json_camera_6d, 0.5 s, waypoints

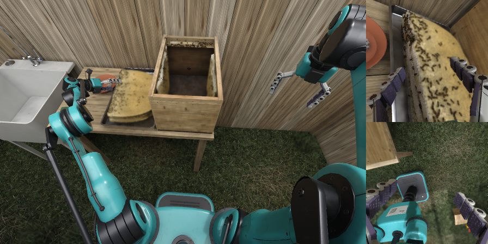R 383 -83 575, 0 55 84, 87 41 -26, 116. L -437 -238 1029, 55 -19 81, 76 -29 -58, 96. Camera 862, 0 -54 -84
{"right": {"position": [0.383, -0.083, 0.575], "rotation": [0.485, -0.731, 0.481, 0.874, 0.407, -0.264], "gripper": 0.116}, "left": {"position": [-0.437, -0.238, 1.029], "rotation": [-0.348, -0.937, 0.013, 0.760, -0.290, -0.581], "gripper": 0.096}}

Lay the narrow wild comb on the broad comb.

{"right": {"position": [0.383, -0.083, 0.575], "rotation": [0.485, -0.730, 0.481, 0.874, 0.408, -0.263], "gripper": 0.116}, "left": {"position": [-0.434, -0.242, 1.008], "rotation": [-0.348, -0.937, 0.013, 0.760, -0.291, -0.581], "gripper": 0.108}}
